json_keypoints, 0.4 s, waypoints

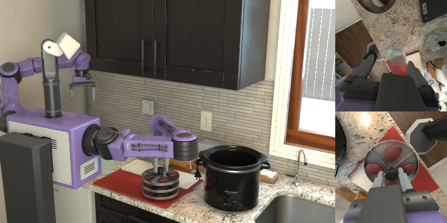R 375 -303 1042, 0 -1 -100, -78 63 -1, 41. L 480 202 1276, 0 0 -100, 77 -64 0, 94. Base. Camera -1100 -1089 1780, 86 44 -27, 46 -89 1
{"right": {"points": [374.9, -301.9, 1162.4, 398.6, -321.8, 1042.5, 351.4, -283.5, 1042.2]}, "left": {"points": [480.5, 201.9, 1396.5, 524.0, 165.5, 1276.3, 436.7, 238.8, 1276.6]}, "base": [0.0, 0.0, 0.000]}

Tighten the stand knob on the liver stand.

{"right": {"points": [375.2, -302.2, 1161.5, 378.5, -325.5, 1041.6, 371.2, -280.3, 1041.4]}, "left": {"points": [480.7, 202.0, 1396.4, 524.2, 165.6, 1276.3, 436.9, 238.9, 1276.5]}, "base": [0.0, 0.0, 0.001]}
